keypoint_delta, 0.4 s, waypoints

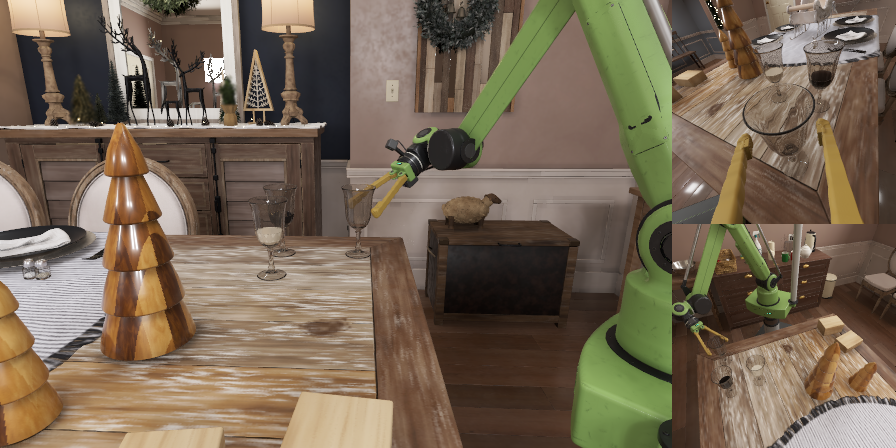R 66 253 1042, -72 54 -43, -52 -1 85, 96. Camera 377, 0 27 96, 100 1 0

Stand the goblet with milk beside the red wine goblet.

R545432528500501500500501500
